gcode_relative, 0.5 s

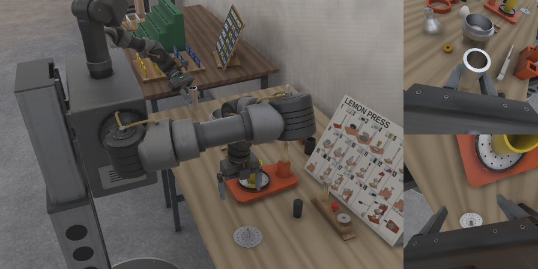R 391 -121 86, 1 0 -100, 100 1 1, 110. L 434 524 87, 35 -74 -58, -91 -42 0, 37. Base. Camera 14 -1081 973, 22 81 -54, 95 -31 -6

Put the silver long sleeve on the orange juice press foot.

T1 G91 G1 X0.0 Y0.0 Z0.0 A0.0 B0.0 C0.0 S110.0
T2 G91 G1 X3.7 Y-12.5 Z8.7 A0.0 B0.0 C0.0 S27.7
